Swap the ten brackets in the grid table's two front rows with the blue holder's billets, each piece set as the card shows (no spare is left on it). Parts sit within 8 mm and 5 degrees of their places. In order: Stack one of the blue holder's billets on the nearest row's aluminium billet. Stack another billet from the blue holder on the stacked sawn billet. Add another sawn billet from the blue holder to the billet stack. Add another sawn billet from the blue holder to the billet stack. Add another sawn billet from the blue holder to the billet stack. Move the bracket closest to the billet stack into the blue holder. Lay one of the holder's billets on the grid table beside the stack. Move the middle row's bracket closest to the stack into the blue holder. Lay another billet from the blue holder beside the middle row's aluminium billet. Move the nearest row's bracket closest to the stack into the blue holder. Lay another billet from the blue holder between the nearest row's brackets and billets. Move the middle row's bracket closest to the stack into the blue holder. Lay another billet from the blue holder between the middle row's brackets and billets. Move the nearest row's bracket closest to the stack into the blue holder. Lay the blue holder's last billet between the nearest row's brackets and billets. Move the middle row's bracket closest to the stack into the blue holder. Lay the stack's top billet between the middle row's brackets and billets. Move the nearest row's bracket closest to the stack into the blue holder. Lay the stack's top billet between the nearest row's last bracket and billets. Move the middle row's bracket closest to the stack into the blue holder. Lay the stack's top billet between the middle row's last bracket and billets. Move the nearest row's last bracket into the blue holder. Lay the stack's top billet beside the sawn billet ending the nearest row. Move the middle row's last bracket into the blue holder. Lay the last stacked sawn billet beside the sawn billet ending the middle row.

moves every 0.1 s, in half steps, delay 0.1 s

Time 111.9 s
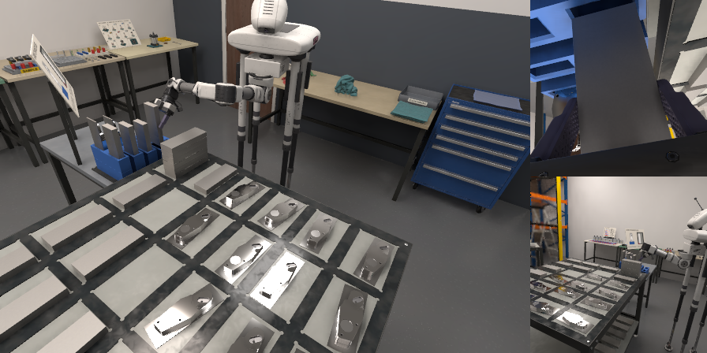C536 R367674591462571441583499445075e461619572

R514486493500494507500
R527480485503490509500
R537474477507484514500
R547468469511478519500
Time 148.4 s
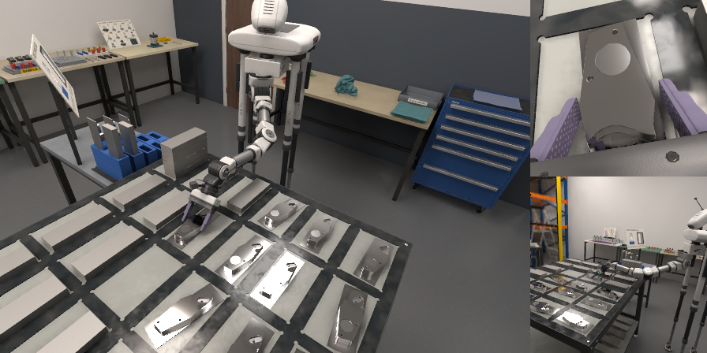C536 R444704448465571439414501551069e508669563

R500500500500500500460
R500500500500500500490
R500498500500500500490
R500484500500500500490
R500468500
R500448500
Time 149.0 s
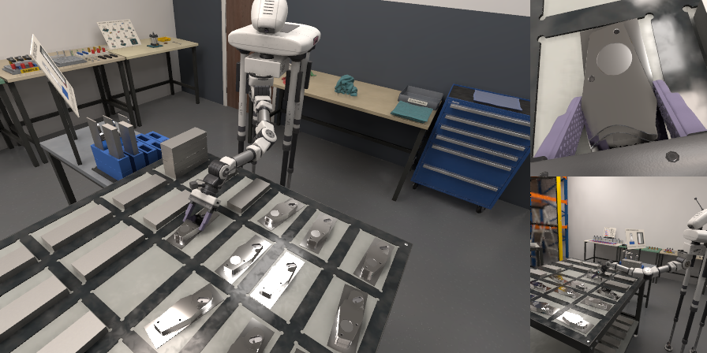C536 R444703448465571439414501551068e508668562

R501438503
R501458503
R500482500
hold
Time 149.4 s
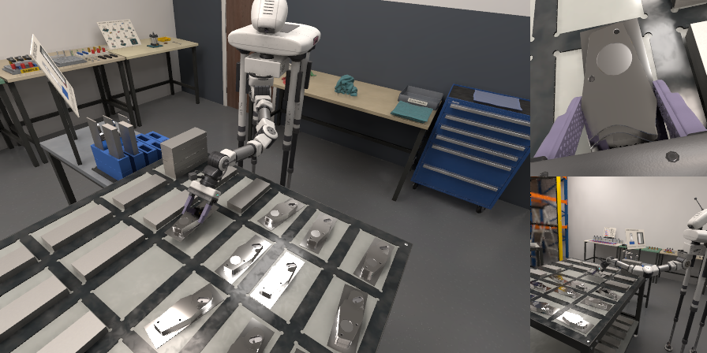C536 R444694448465571439414501551068e509665562

hold
hold
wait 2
R501494503
hold
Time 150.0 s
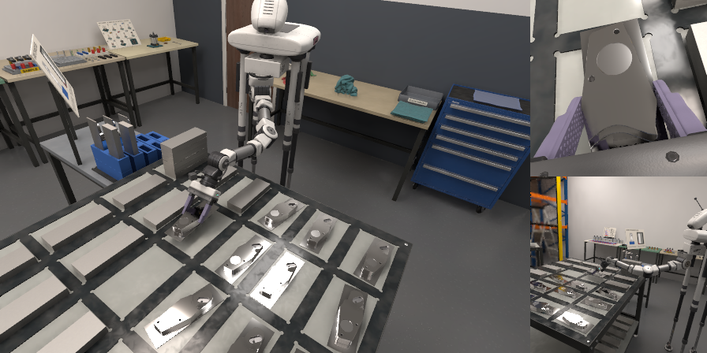C536 R444694448465571439414501551068e509665562

hold
hold
R497492505497502498500
R491486513496506495500
R482478527494512491500
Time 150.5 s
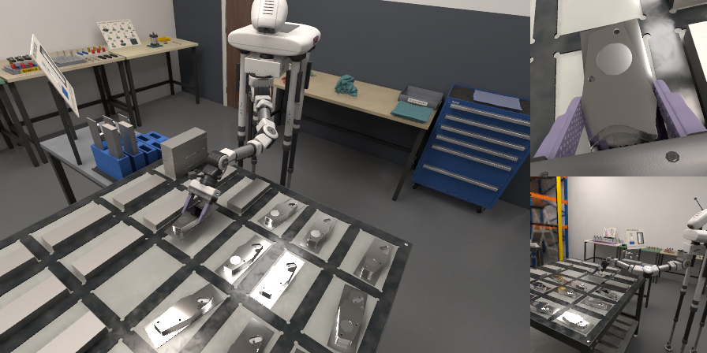C536 R443693449465571439415503553068e510665562

R475470536490516486500
R466462547488522482500
R459458557486526481500e514498500
R457456560486528478500
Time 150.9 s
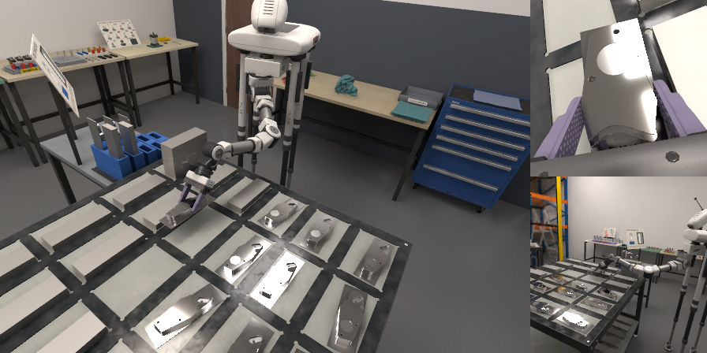C536 R436687459465571439426519564068e514664562

R457454560484528477500
R457454560484528477500
R456456562484528477500
R456456562486528478500
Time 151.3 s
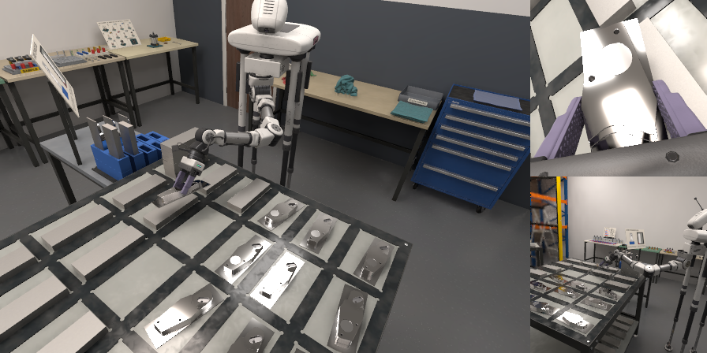C536 R426678472464570439446538575068e516660562

R457456560486526478500
R459456561484526477500
R459458561484528477500
R459458561486528478500
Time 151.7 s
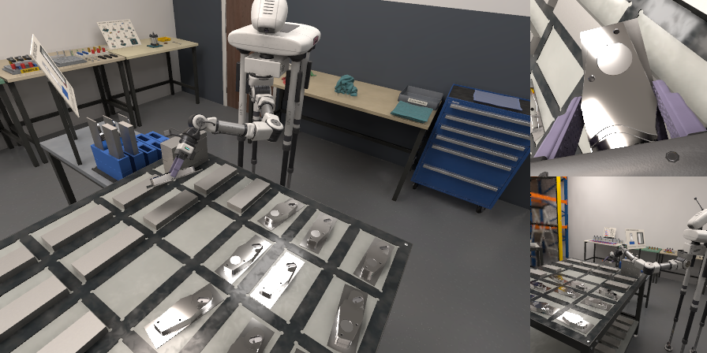C536 R417669485464570438469554579068e515653560

R457458563486528478500
R457460563484528477500
R460460562484528477500
R462462564484526477500
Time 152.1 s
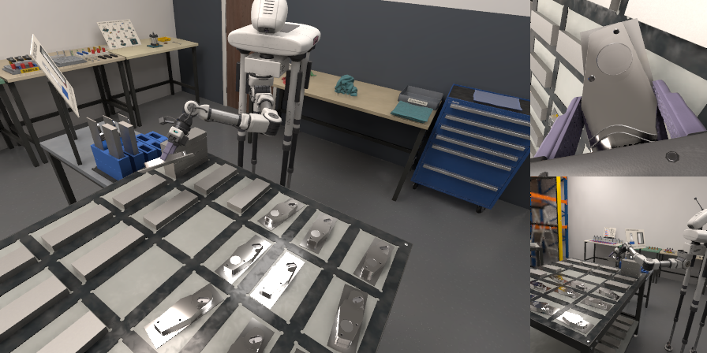C536 R407662498463570439496565576068e512645559

R462464564486526478500
R462468566486528478500
R465468566484528477500
R467470567484528477500e476470500
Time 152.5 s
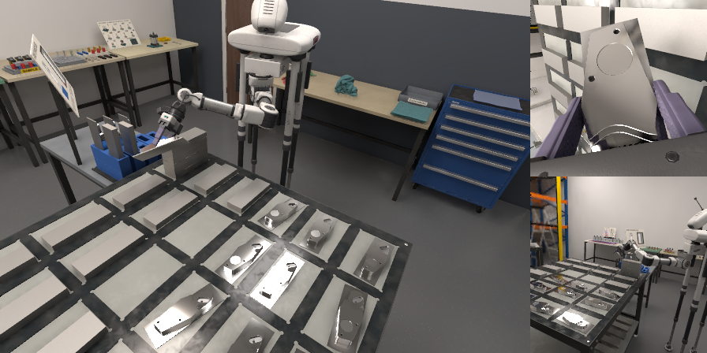C536 R399655512463570439523571567068e507636559

R467474567486528478500e477472502
R469480568486526478500
R472482570484526477500
R477488574484528477500
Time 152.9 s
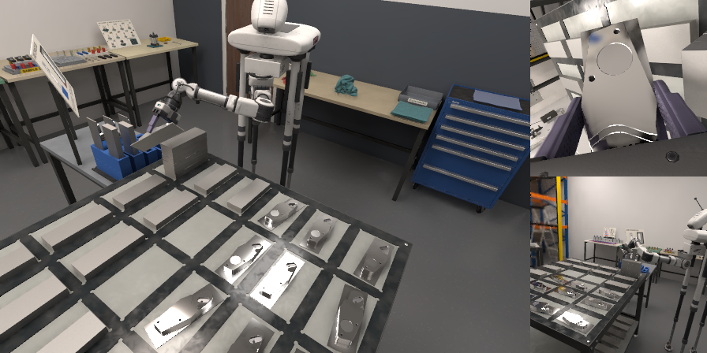C536 R392651527463570439548571552068e501629560

R480494573486528478500
R481498574486526478500
R483504575484526477500
R485508576484528477500
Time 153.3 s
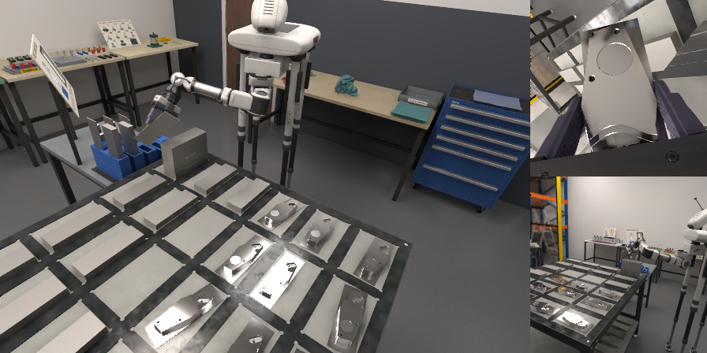C536 R387651543463570439569565532068e496623561

R482510577486528478500
R479512578486528478500
R473514579484528477500e450488510
R468518580484526477500e442490511
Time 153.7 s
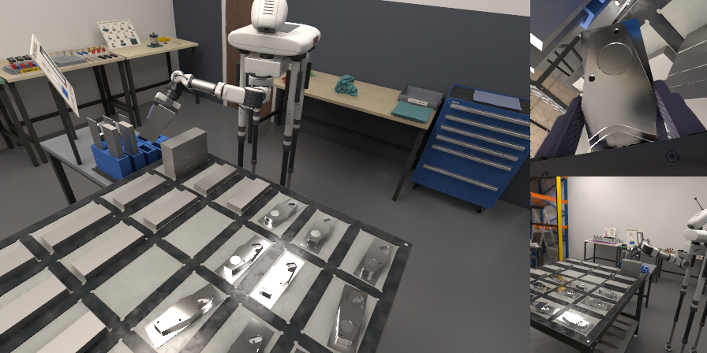C536 R382655559462570439584554510068e488619563

R462520578486526478500e434482518
R456520579485528480500
R454520580486528478500
R449522579484528477500
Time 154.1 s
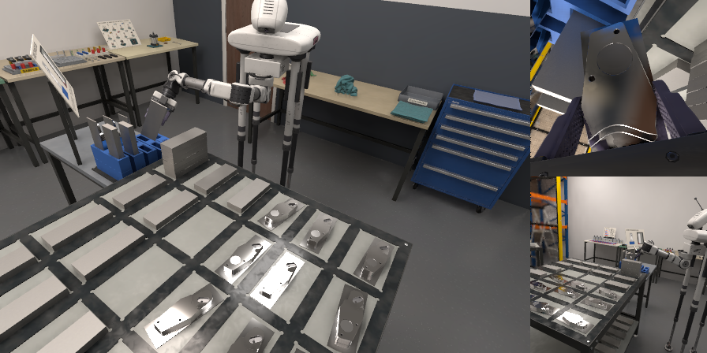C536 R372660576462570440591538487068e473616567

R446522577484528477500
R441524576486526478500
R439522577486526478500
R434524576485528480500e416512549
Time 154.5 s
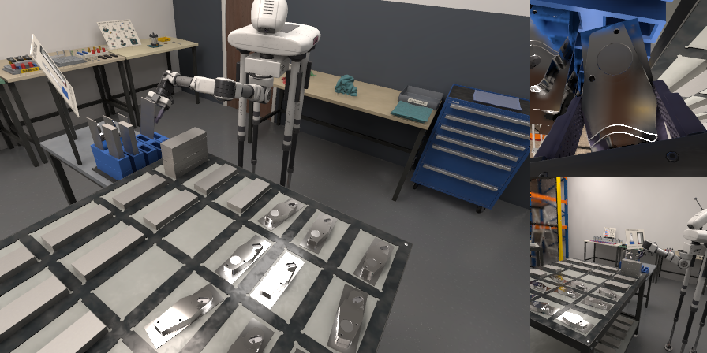C536 R359666592462571440592519465068e455614577

R432524572485528480500
R439522562486524481500
R449516550488518485500
R467508535492512490500
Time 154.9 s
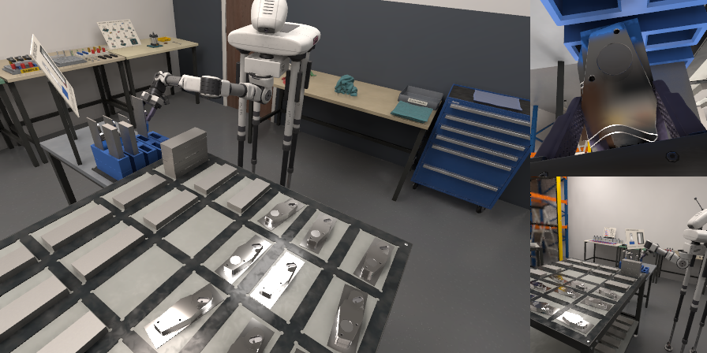C536 R345671606462570440586502448068e439617588

R481504521496508495500
R492500509498504499500
hold
hold
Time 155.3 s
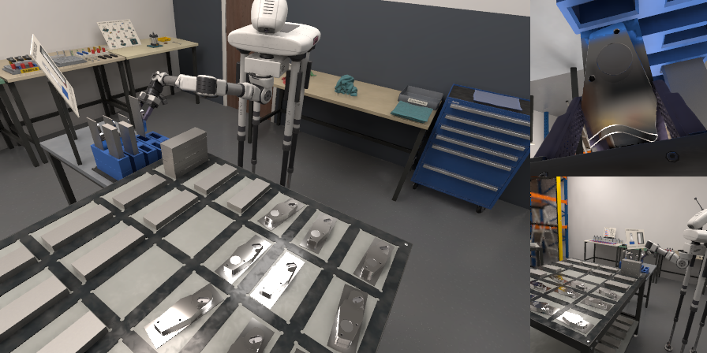C536 R343672608462570440584499445068e436618591

hold
R500508500
R501522498
R501526498
R500524500
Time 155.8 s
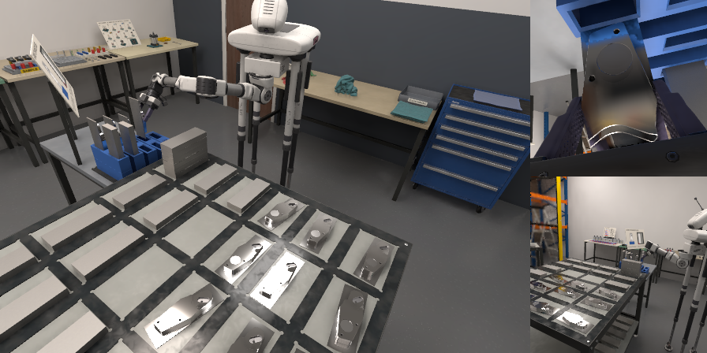C536 R343676608462570440584499445068e436620590

R498522499
R497522493
R499528494
R502536501
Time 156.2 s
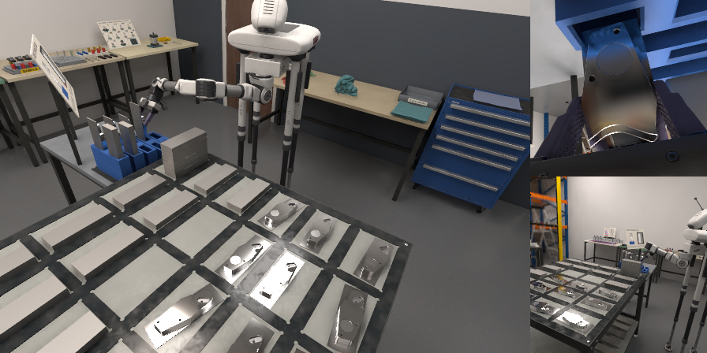C536 R342681607462570440584499445068e435623590

R502544504
R504544505
R504536505
R502526504499502502500
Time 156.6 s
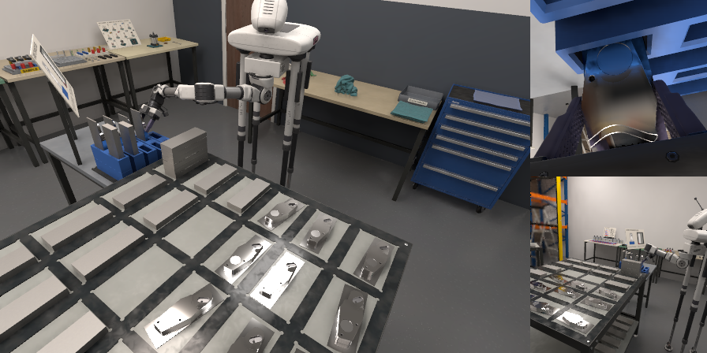C536 R342691607462570440584499445068e434628590

R502512504
R502500501500500500500
R502498501
hold
